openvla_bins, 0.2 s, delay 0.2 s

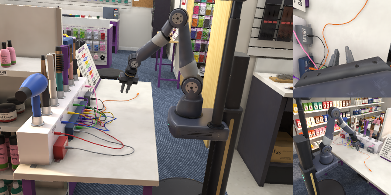R -136 -41 1654, -30 75 59, 92 6 39, 22. Base. Camera 661, 7 -94 -35

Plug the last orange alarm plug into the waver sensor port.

139 125 164 127 148 131 50 128 128 128
